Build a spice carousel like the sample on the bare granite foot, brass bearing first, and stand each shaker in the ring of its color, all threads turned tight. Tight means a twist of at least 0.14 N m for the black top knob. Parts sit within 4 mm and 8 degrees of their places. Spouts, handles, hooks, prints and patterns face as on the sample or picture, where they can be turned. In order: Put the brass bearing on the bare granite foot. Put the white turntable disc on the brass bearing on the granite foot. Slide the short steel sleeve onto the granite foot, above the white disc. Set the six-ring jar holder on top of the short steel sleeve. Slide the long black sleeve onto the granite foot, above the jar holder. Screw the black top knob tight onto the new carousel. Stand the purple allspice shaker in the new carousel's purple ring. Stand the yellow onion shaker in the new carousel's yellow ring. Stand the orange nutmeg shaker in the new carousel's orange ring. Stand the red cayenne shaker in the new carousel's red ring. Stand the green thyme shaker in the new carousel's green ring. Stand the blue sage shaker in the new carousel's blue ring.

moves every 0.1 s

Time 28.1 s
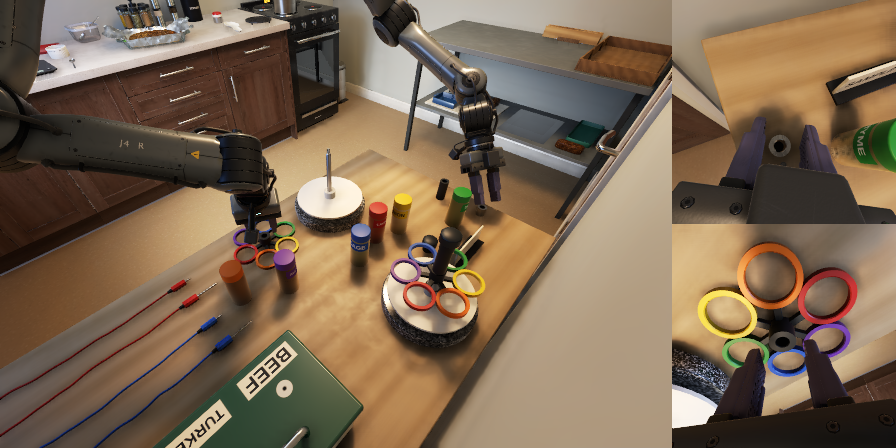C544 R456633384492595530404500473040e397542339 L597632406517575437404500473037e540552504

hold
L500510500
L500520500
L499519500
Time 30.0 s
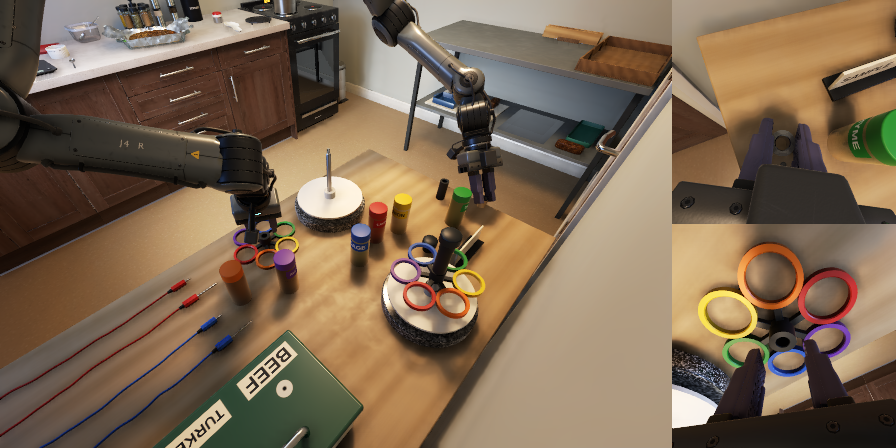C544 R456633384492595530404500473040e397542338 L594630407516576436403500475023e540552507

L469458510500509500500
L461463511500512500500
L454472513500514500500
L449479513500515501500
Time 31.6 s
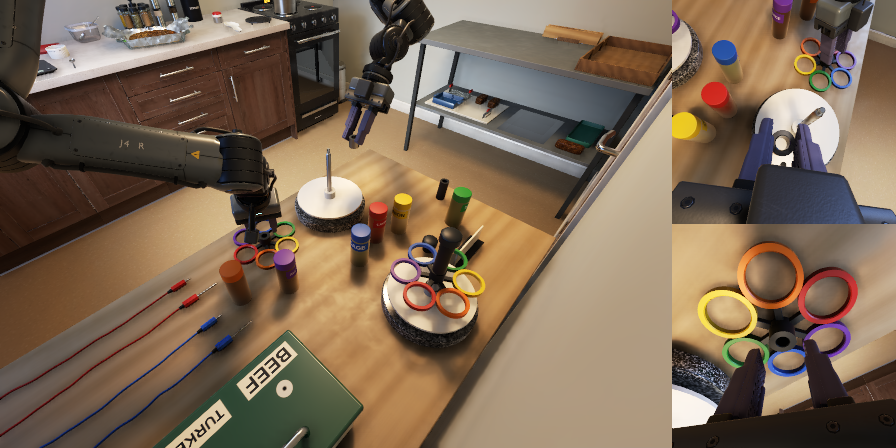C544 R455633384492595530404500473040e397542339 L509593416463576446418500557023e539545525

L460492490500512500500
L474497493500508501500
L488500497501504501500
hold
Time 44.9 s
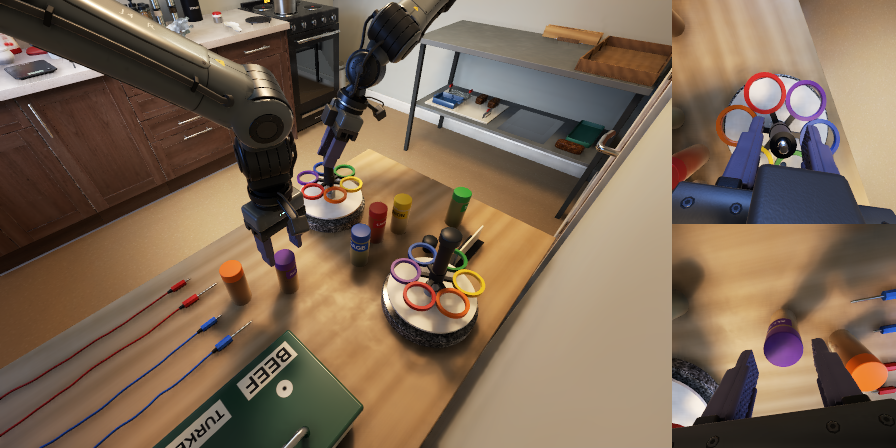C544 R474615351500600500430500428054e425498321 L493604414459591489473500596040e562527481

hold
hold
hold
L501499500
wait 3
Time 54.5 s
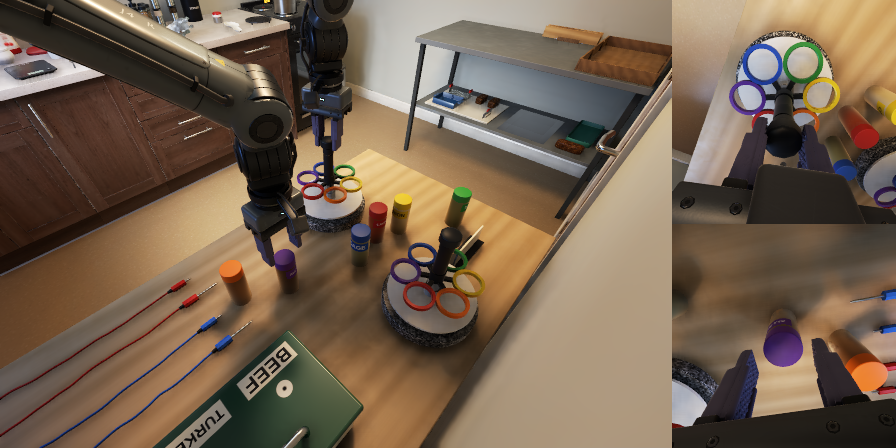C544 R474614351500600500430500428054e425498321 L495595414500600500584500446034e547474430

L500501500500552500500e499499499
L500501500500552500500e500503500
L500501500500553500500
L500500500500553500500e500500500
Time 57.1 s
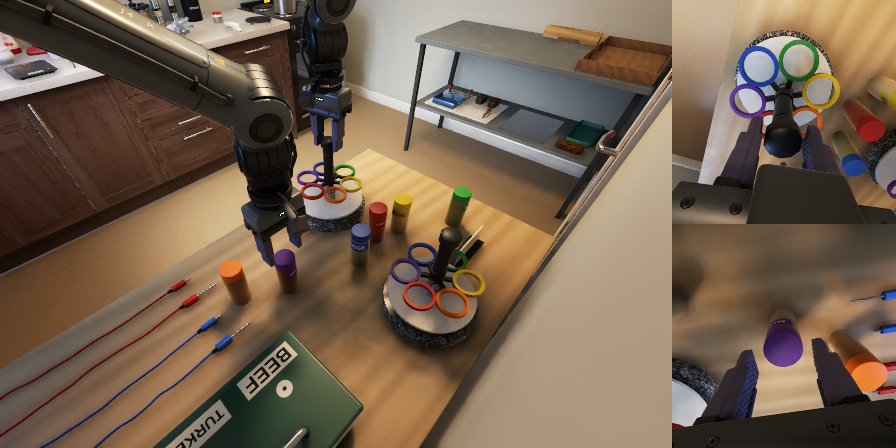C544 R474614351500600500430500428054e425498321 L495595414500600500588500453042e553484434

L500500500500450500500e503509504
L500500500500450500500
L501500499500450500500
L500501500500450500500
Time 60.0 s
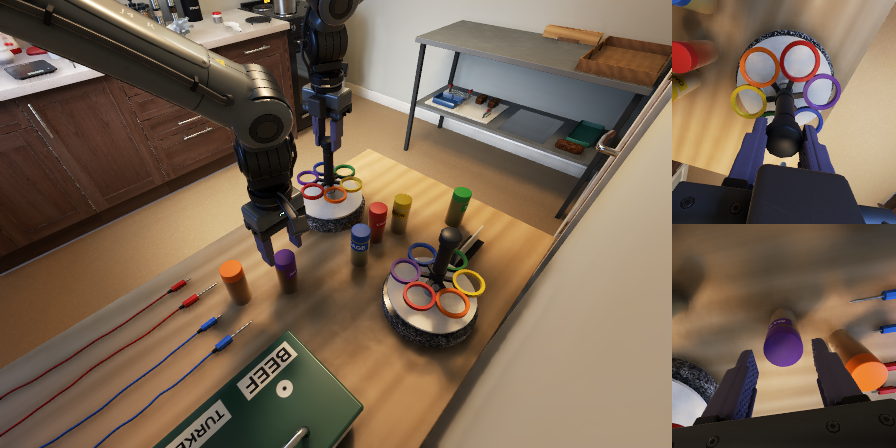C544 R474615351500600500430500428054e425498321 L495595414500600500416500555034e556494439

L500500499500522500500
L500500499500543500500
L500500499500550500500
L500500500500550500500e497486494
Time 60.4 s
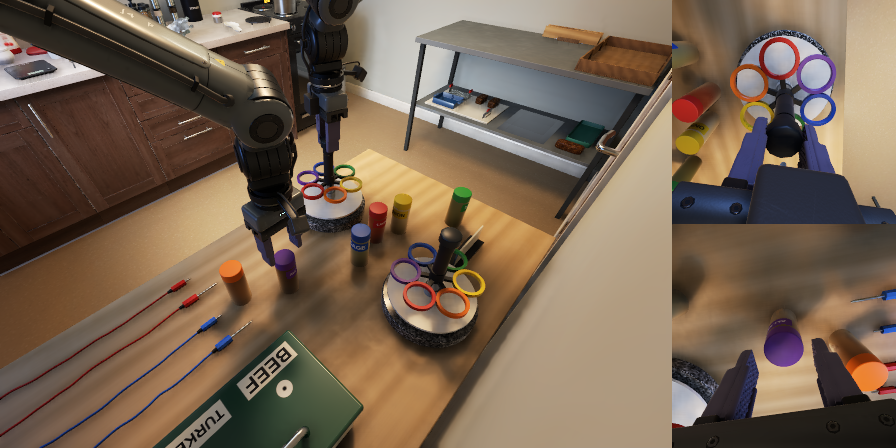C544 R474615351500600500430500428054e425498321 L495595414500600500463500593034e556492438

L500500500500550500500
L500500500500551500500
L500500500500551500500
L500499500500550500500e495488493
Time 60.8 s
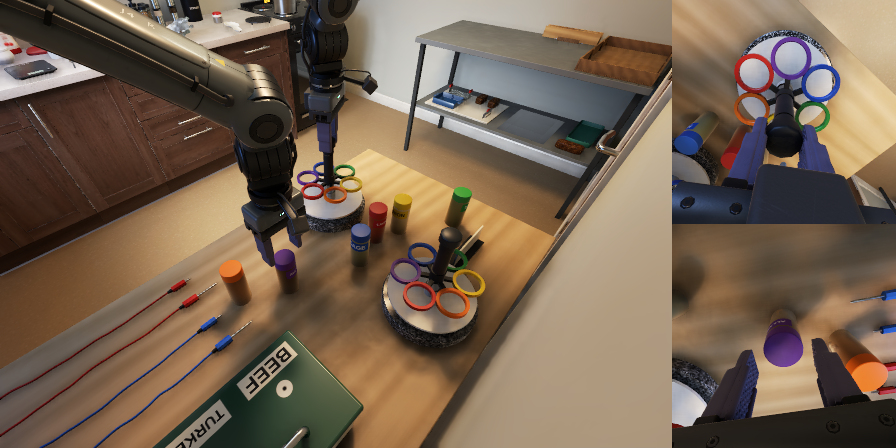C544 R474615351500600500430500428054e425498321 L495595414500600500529500596034e554487436

L500499500500550500500
L500499500500550500500
L500499500500550499500e494486493
L500499500500551499500
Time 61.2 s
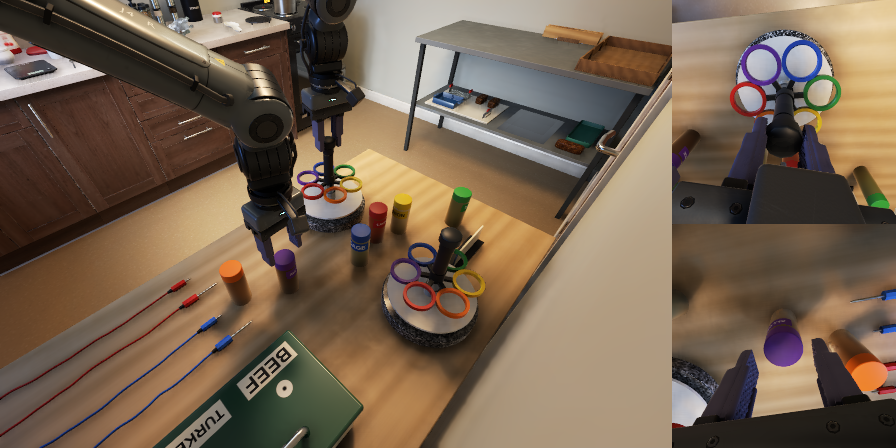C544 R474614351500600500430500428054e425497321 L495595414500600500591500541034e552482433

L500499500500551500500
L500499500500550500500
L500499500500550499500e492485493
L501499500500550500500
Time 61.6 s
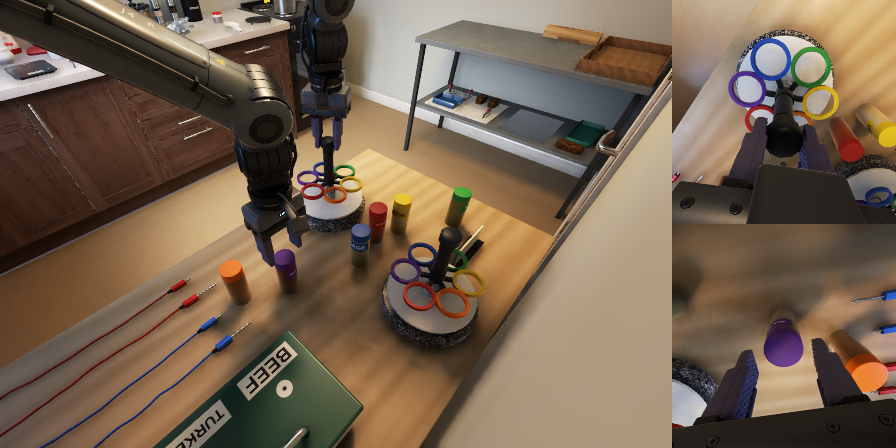C544 R474615351500600500430500428054e425498321 L495595414500600500594500466034e549477431

L501499500500551500500
L501499500500551499500e499498499
L501499500500550499500
L501499500500550500500e501500501
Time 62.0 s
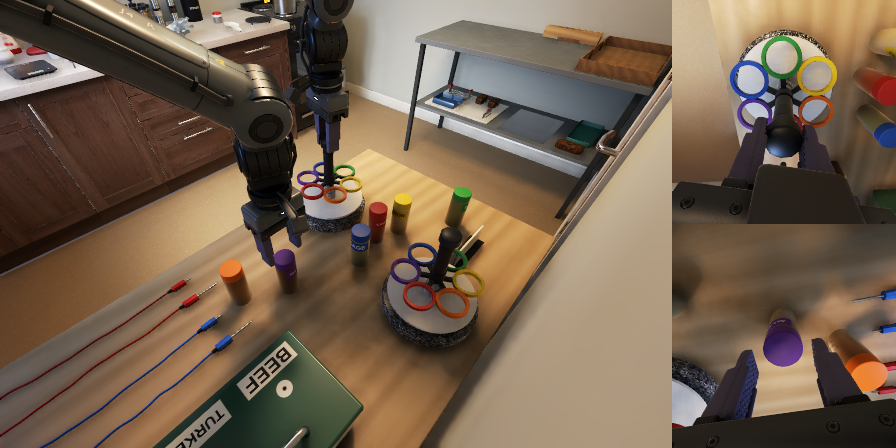C544 R474615351500600500430500428054e425498321 L495595414500600500553500415034e547474429

L501499500500551500500e501501501
L501499500500550499500
L501499500500550500500e501500501
L501499500500547500500
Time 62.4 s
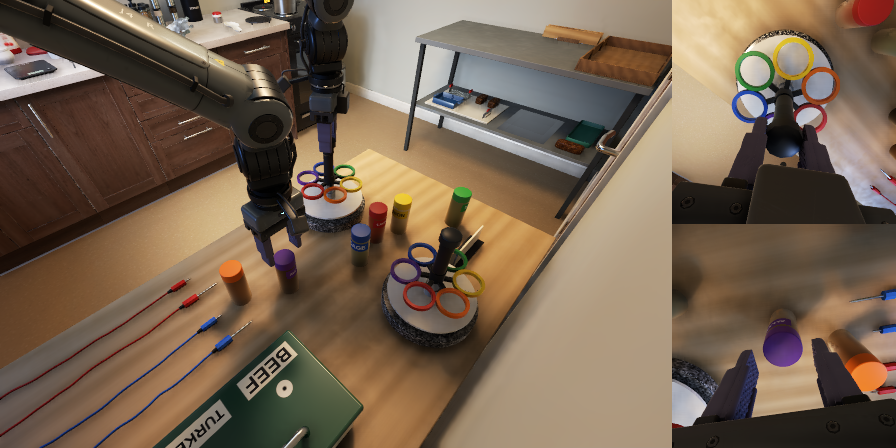C544 R474615351500600500430500428054e425498321 L495595414500600500470500404034e547475430

L501499500500529500500
L501499500500511500500e501500501
hold
hold
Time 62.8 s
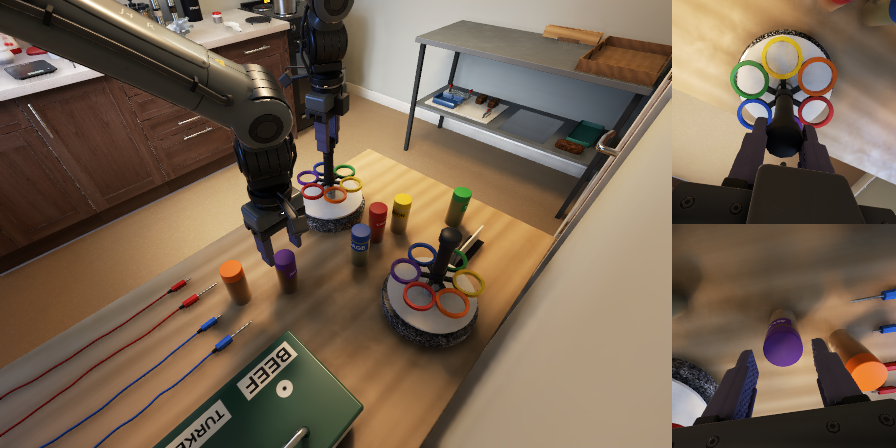C544 R474615351500600500430500428054e425498321 L495595414500600500454500411034e547475430

L501499500499499499510
L501499500499499499508
L501499500500500500500
hold
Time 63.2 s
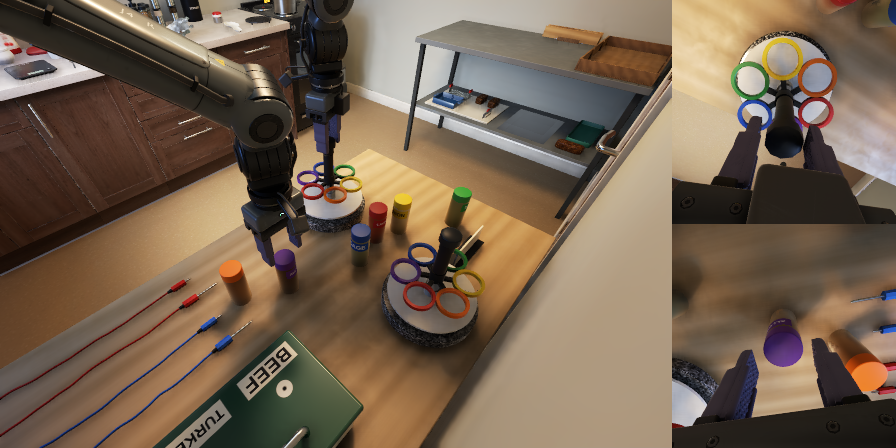C544 R474614351500600500430500428054e425498321 L495595414500600500454500411043e547475430

L500499499500496500500
L499500500500478500500
L499500500500460500500
L500500500500451500500
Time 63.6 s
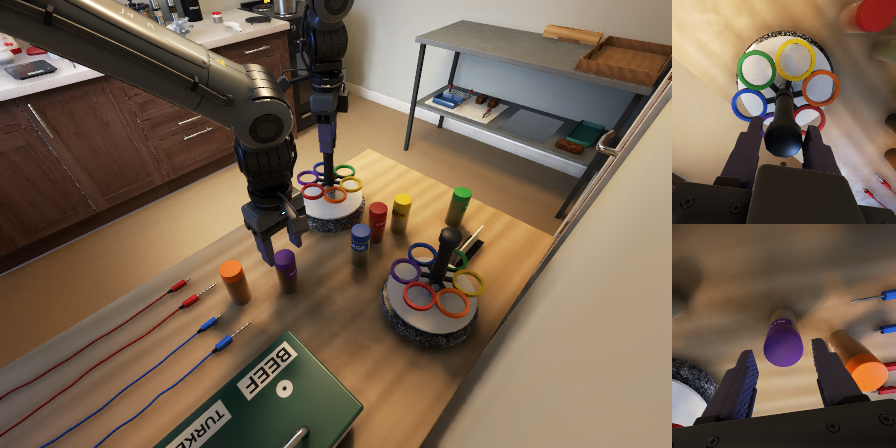C544 R474615351500600500430500428054e425498321 L495595414500600500493500400042e549477431

L500500500499450500500
L500501500500450500500e507510506
L500500500500450500500
L501500499500449500500
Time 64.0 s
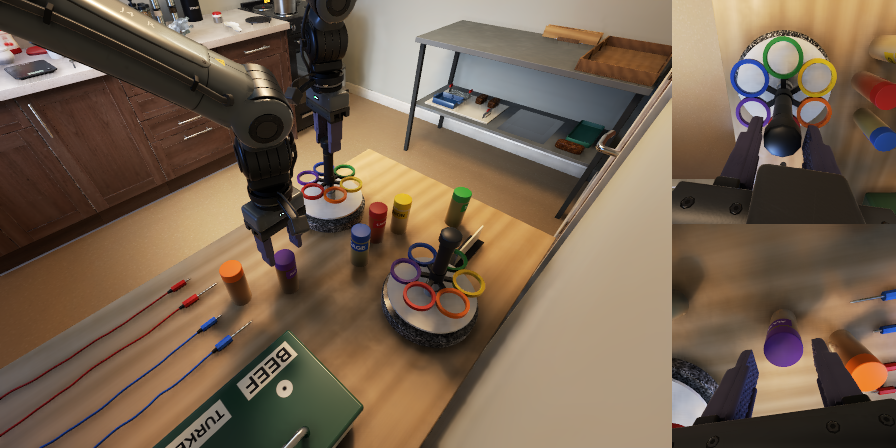C544 R474614351500600500430500428054e425497321 L495595414500600500557500418042e552482433

L500501500500449500500
L500500500500450500500e504509503
L500500500500450500500
L500500501500450500500
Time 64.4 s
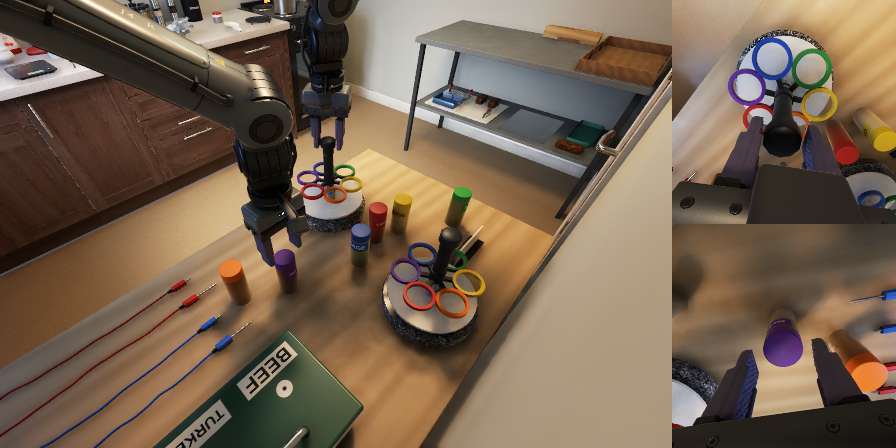C544 R474615351500600500430500428054e425498321 L495595414500600500600500490042e554487436

L500500500500450500500
L500500500500450500500
L500500500500450500500
L500500500500450500500e501508503
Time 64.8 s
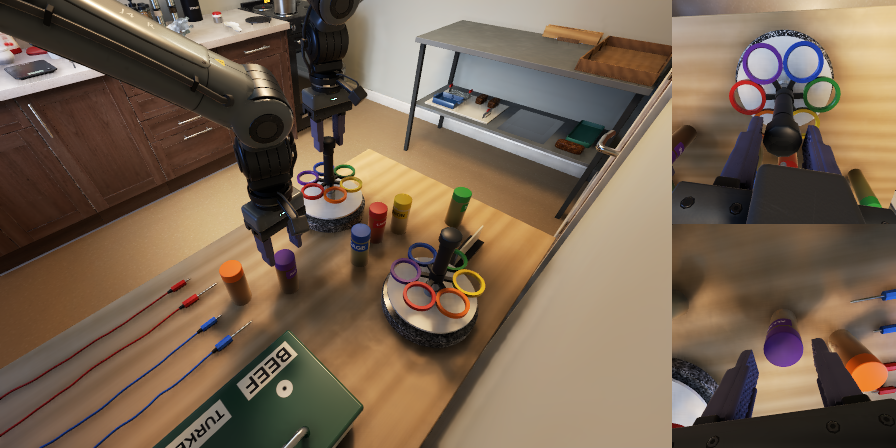C544 R474615351500600500430500428054e425498321 L495595414500600500579501562042e556492439

L500500500500449500500
L500500500500449500500
L499500500500450500500
L500500500501450500500e498500498
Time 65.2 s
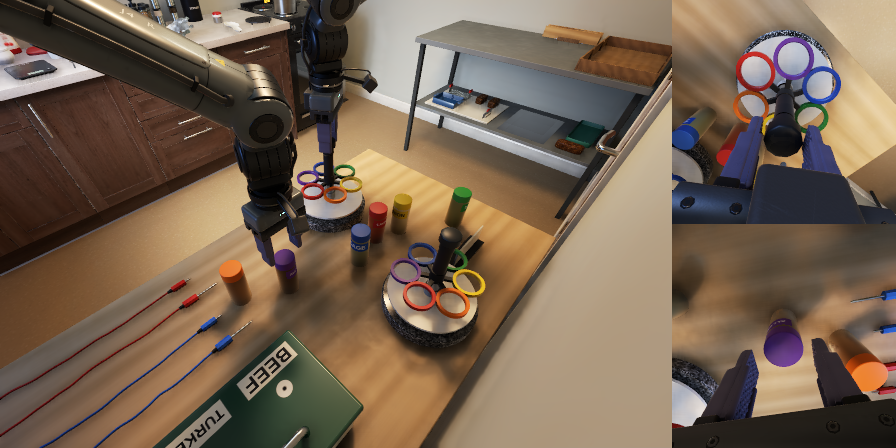C544 R474615351500600500430500428054e425498321 L495595414500600500523500597042e557497441

L500500500500450500500e498493496
L500500500500450500500
L500500500500450500500e501507503
L500500500500449500500e500495498
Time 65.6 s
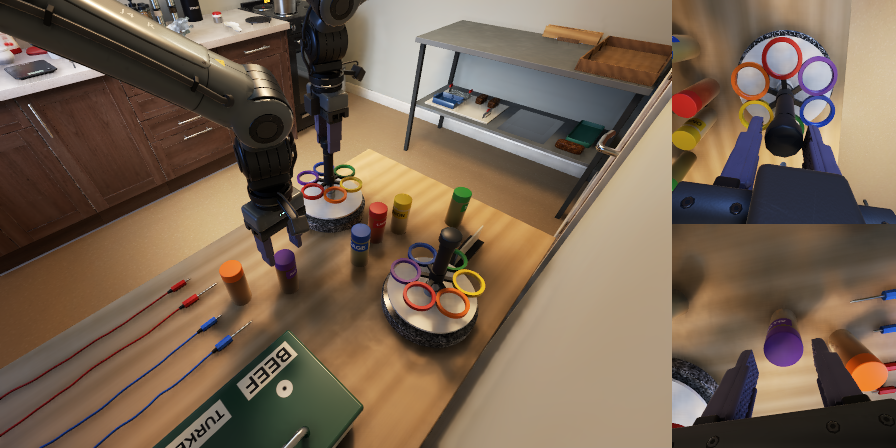C544 R474615351500600500430500428054e425498321 L495595414500600500441500581042e557497441

L500500500500453500500
L500500500500471500500e499499499
hold
hold
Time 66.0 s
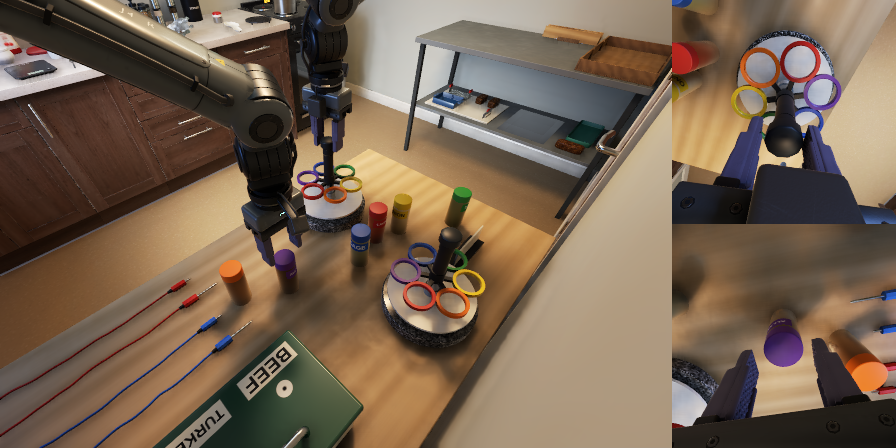C544 R474615351500600500430500428054e425498321 L495595414500600500416500555042e556495440

L500500500500500500460
L500500500500500500460
L500500500500500500460
L500500500500500500460
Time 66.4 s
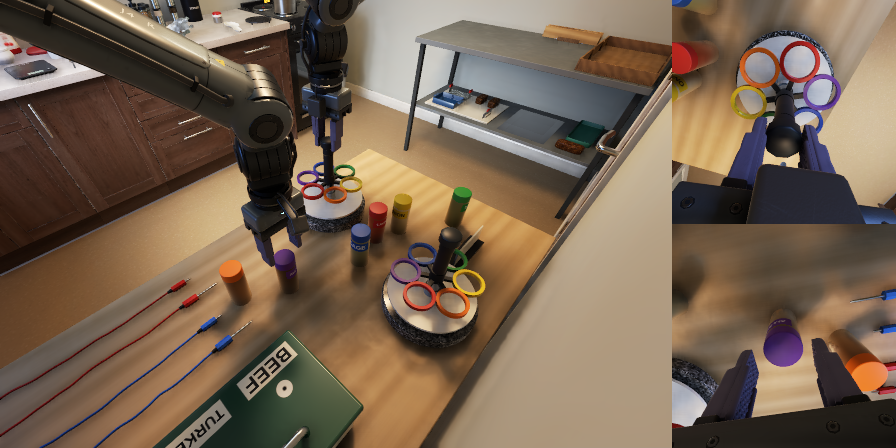C544 R474615351500600500430500428054e425498321 L495595414500600500416500555035e556495440

hold
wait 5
L501500500500522500500
L501500500500543500500
L501500500500550500500e497489495
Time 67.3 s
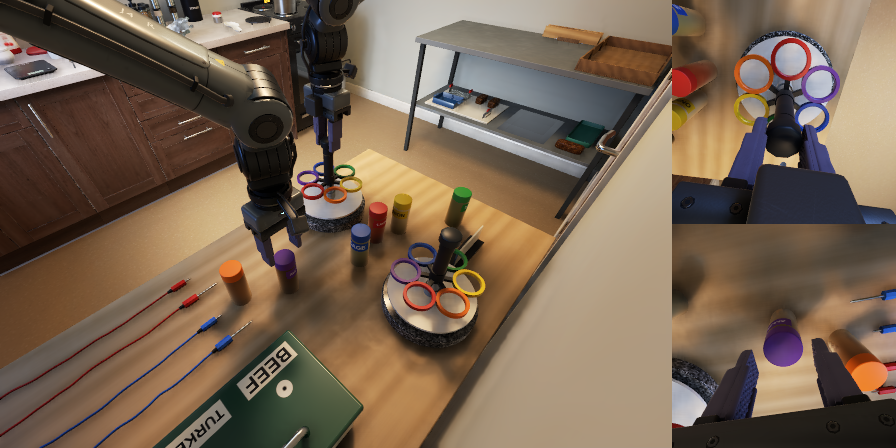C544 R474615351500600500430500428054e425498321 L495595414500600500438500578034e556494439

L500500500500550500500
L501500500500551500500
L501499500500551500500
L501499500500550499500e495486493
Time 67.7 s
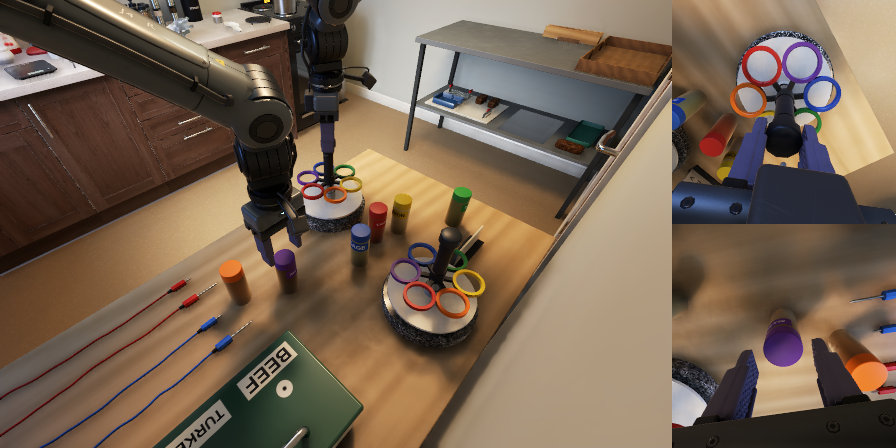C544 R474615351500600500430500428054e425498321 L495595414500600500510500600034e555490437

L501499500500550499500
L501499500500551500500
L501499500500551500500
L501499500500550499500e493486492
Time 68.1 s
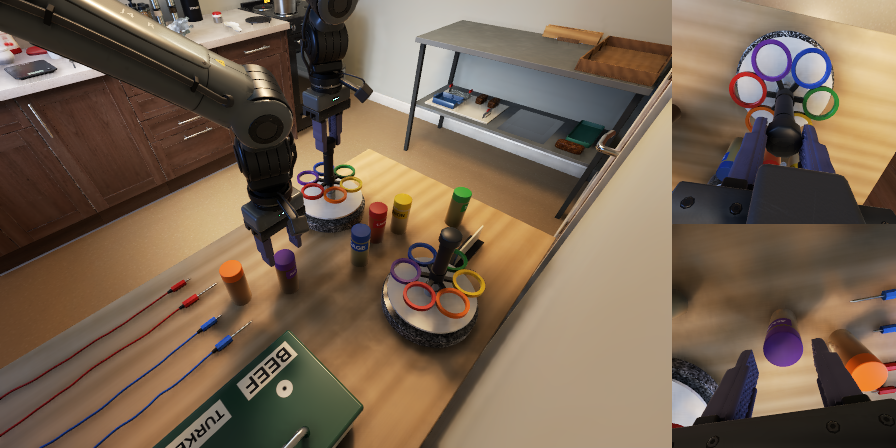C544 R474615351500600500430500428054e425497321 L495595414500600500576500565034e553485435

L501499500500550499500
L501499500500551499500
L501499500500550500500e492487493
L501499500500550500500
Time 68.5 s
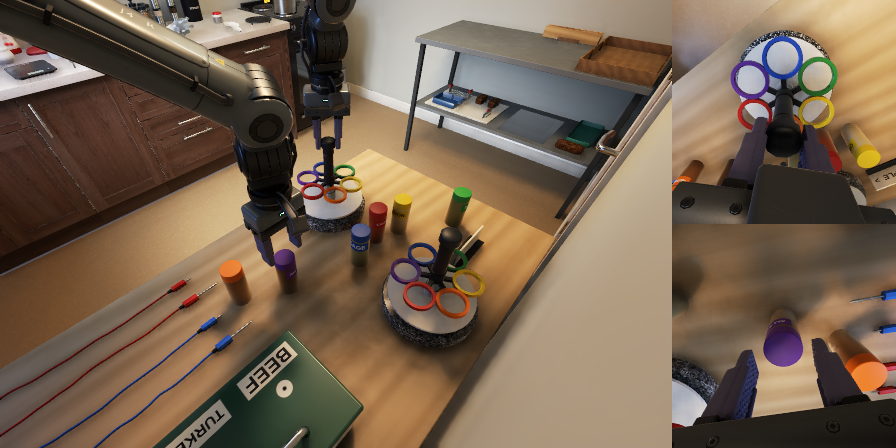C544 R474614351500600500430500428054e425498321 L495595414500600500600500504034e550479432

L500499500500551499500
L500499500500551499500
L500499500500550500500
L501499500500550500500e500497500
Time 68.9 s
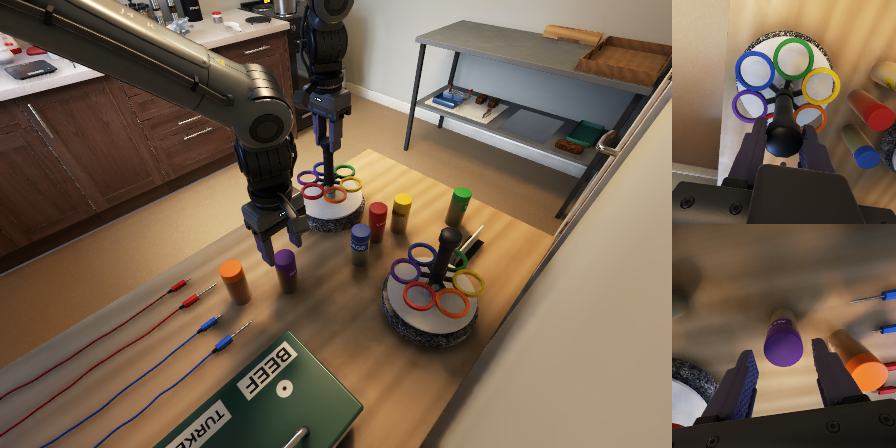C544 R474615351500600500430500428054e425498321 L495595414500600500568500427034e547475430

L501499500500551500500
L500499500500551500500e500499500
L500499500500550500500e501501501
L500499500500550500500
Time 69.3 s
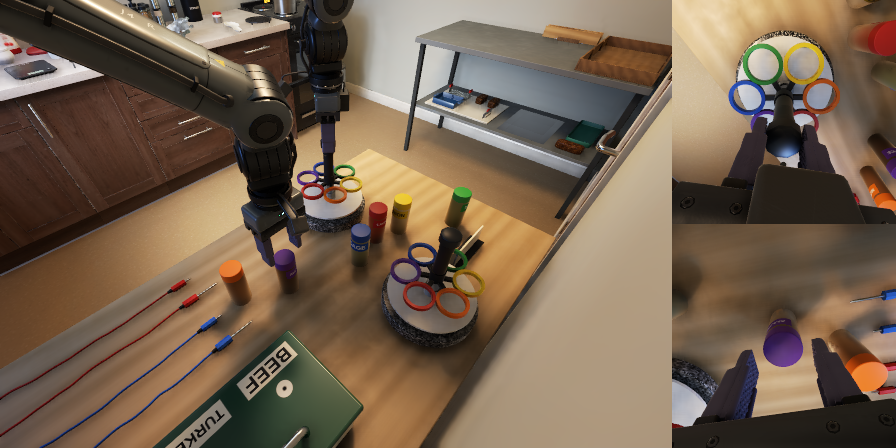C544 R474615351500600500430500428054e425498321 L495595414500600500507500400034e547475430

L500499500500547500500
L500499500500529500500
L501499500500510500500
hold
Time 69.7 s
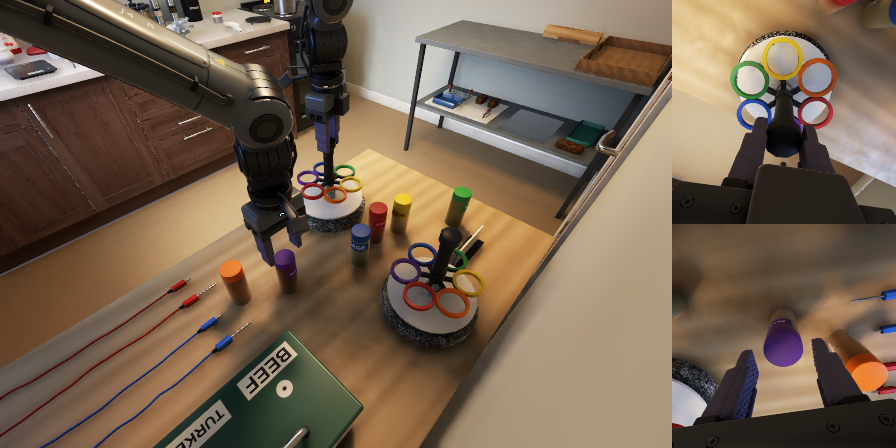C544 R474615351500600500430500428054e425498321 L495595414500600500454500411034e545472428

hold
L500499500500500500510
L500499500500500500508
hold
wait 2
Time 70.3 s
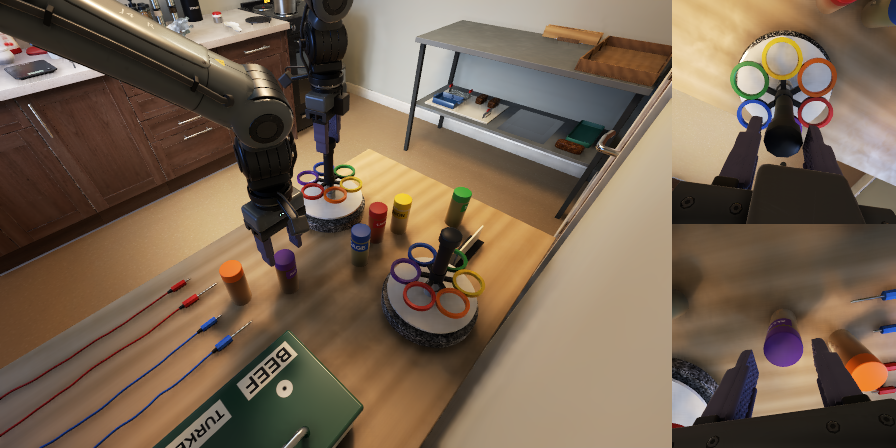C544 R474615351500600500430500428054e425498321 L495595414500600500454500411044e545472428

hold
L500500500500496500500
L500500500500479500500
L500500500500460500500
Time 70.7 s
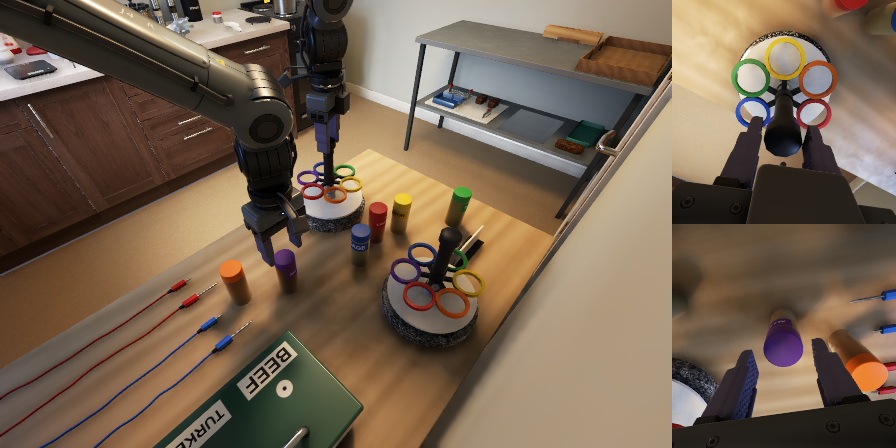C544 R474615351500600500430500428054e425498321 L495595414500600500467500406042e546473429

L500500500500451500500
L500500500500450500500
L501500500500450500500e507510506
L500500500500450500500
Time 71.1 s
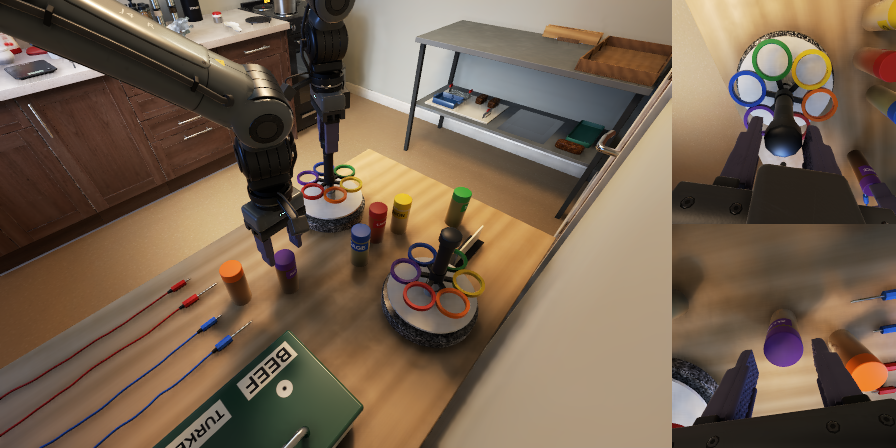C544 R474614351500600500430500428054e425498321 L495595414500600500540501408042e550479432

L500500499500450499500
L500500500500449499500
L500500500499449500500e505511505
L500500500499450500500
